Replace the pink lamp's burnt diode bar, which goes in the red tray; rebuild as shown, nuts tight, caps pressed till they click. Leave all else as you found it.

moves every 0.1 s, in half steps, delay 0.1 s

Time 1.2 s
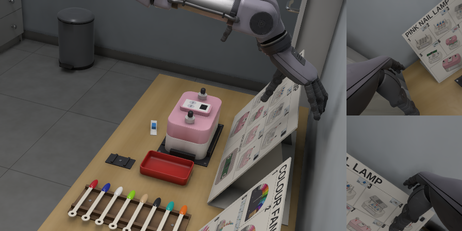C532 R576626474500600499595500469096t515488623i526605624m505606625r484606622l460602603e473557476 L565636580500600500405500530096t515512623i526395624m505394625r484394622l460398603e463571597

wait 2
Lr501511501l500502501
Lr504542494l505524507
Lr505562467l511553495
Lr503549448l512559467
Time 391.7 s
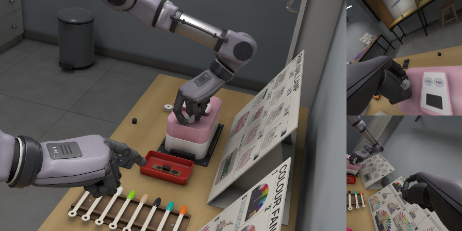C532 R484617382544588520579452537000t532578595i526610622m505541564r489537559l473536554e368569378 L525661507500600501587499549026t515474624i522432625m505434625r488457556l472460551e475581518

L497500500497396500500t500503500i500498500r500503507l500501504
L497500500497392500500r500501506l500501504
L497500500498394499500r500500504l500501504
L496500499498392499500r500500503l500501504
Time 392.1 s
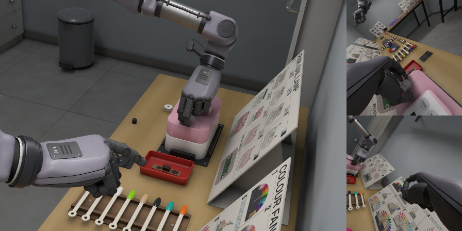C532 R484617382544588520579452537000t532578595i526610622m505541564r489537559l473536554e368569378 L525661508500600502518499598034t515478624i523428625m505428625r489460564l473461557e460580535

L497500498497394498500l500501502
L498500499497392498500l500501501
L500500497498392499500
L500500497500396497500
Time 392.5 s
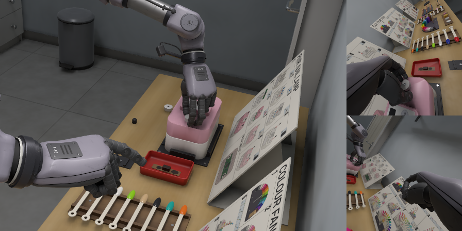C532 R484617382544588520579452537000t532578595i526610622m505541564r489537559l473536554e368570378 L524661508498600500443499582035t515478624i523428625m505428625r489460566l473463559e441579539

L500500497501398496500
L498500496502402497500
L498500496501408498500
L501500496501410498500
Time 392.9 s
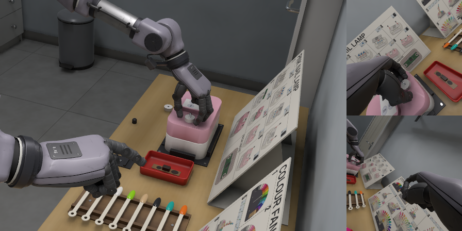C532 R484617382544588520579452537000t532578595i526610622m505541564r489537559l473536554e368570378 L524661507499600499403499523035t515478624i523428625m505428625r489460566l473463559e428581524

L500500497501410498500
L501500496502408497500
L502500497504404498500
L504500498503396500500
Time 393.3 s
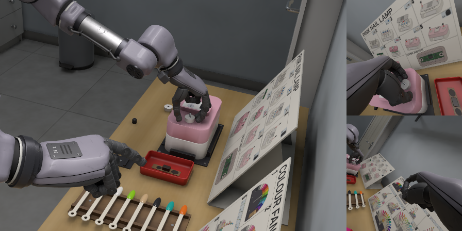C532 R484617382544588520579452537000t532578595i526610622m505541564r489537559l473536554e368570378 L524661507500600499406499465035t515478624i523428625m505428625r489460566l473463559e427583510

L504498498503392500500
L503498500502394501500
L501500498502392501500
L501500498502394501500
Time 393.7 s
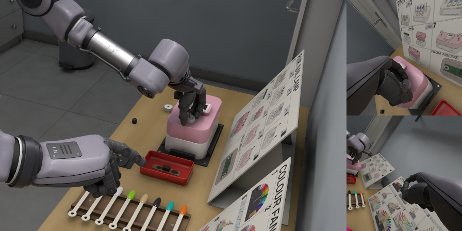C532 R484617382544588520579452537000t532578595i526610622m505541564r489537559l473536554e367570378 L525661507501600499469499405035t515478624i523428625m505428625r489460566l473463559e441585498

L501500498502394501500
L503498500502396504500
L502498501502398504500
L502498501500408503500
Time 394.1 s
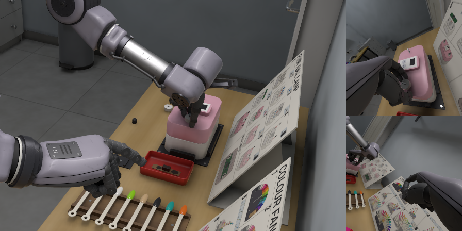C532 R484617382544588520579452537000t532578595i526610622m505541564r489537559l473536554e367570378 L525661507501600500544499410034t515478624i523429625m505428625r489460566l473463559e460585494

L500498500500428503500
L500498500499452504500
L500500500499476502500
hold
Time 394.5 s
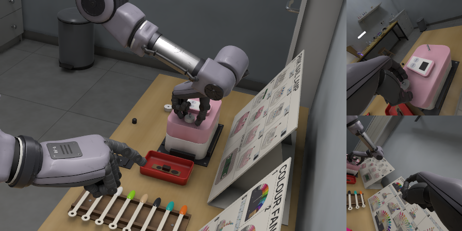C532 R484617382544588520579452537000t532578595i526610622m505541564r489537559l473536554e368570378 L525661507501600500575500434034t515478624i523429625m505428625r489460566l473463559e469583496

L498500499
hold
Lt500498500i500502500m500501500
Lt500495500i500505500m500505500
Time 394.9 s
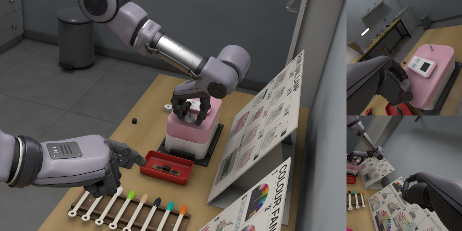C532 R484617382544588520579452537000t532578595i526610622m505541564r489537559l473536554e368570378 L525661507501600500575499434034t515478624i523429625m505429625r489460566l473463559e469583496

Lt500492500i499508500m500508500
L500500500500502500500t500496500i500505500m500504500
Lt500497500i500501500m500504500
L501500498500502500500t500496499i500503499m500502499
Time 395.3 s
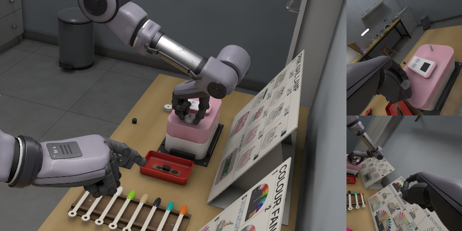C532 R484617382544588520579452537000t532578595i526610622m505541564r489537559l473536554e368570378 L525661507500600500574500433023t515473624i522434626m505435625r489460566l473463559e469583496

L501500498500506500500t501485496i499509498m500507498r500499498l500500498
L501500498500520500500t502476492i499514496m500511496r500500497
L500500500500538500500t502478493i499513496m500510496r500500497l500500497
L497500500500562500500t502483495i499510497m500507497r500500497
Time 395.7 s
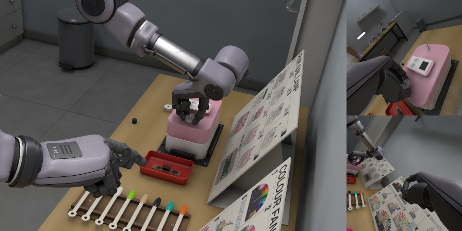C532 R484617382544588520579452537000t532578595i526610622m505541564r489537559l473536554e368570378 L525661507500600500559500419019t515470624i522435625m505437625r489460563l473463557e466584495

L500500500500584500500t502482494i499511497r500500497l500500498
L498500499500600500500t502483494i499510497r500500497l500500498
L498500499501606498500t502480493i499512496m500508497r500500497l500500498
L498500499501608498500t502478492i499514496m500509496r500499497l500499498
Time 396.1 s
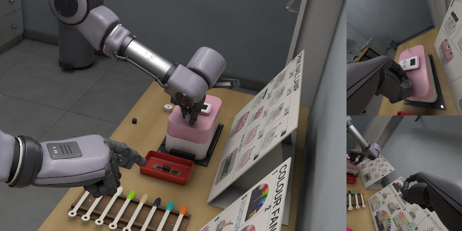C532 R484617382544588520579452537000t532578595i526610622m505541564r489537559l473536554e368570378 L525661507499600500499500400019t515470624i522435625m505437625r489460559l473463554e449585495

L498500499500606497500t502476491i499515495m500511495l500499498
L498500499498606499500r500499498l500499498
L498500499498604499500r500499498
L499500502498606499500r500499499l500499499
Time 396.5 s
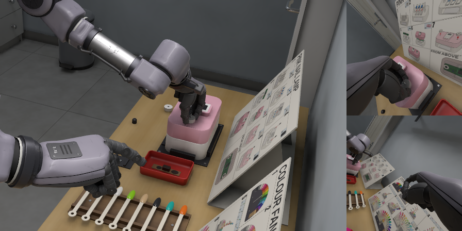C532 R484617382544588520579452537000t532578595i526610622m505541564r489537559l473536554e368570378 L524661507499600500421499439018t515469624i522435625m505437624r488458556l473461552e432584503

L499500502497606498500
L497500500497598498500
L497500500498592499500
L499500502498588499500
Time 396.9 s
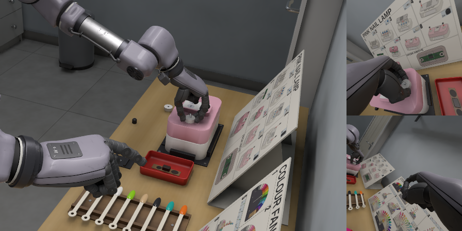C532 R484617382544588520579452537000t532578595i526610622m505541564r489537559l473536554e368570378 L524661507500600501400500506018t515469624i522435625m505437624r488458556l472461552e426582518

L499500502498588499500
L497500500497592500500
L497500500499596502500
L500500500499600502500
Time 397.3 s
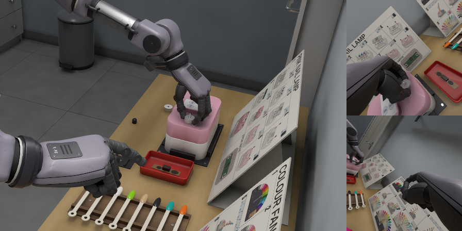C532 R484617382544588520579452537000t532578595i526610622m505541564r489537559l473536554e368570378 L524661507501600502428499569018t514469624i522435625m505437624r488458556l472461552e433580533

L500500500498606503500
L500500500498606503500
L500500500498608503500
L499500502498606503500
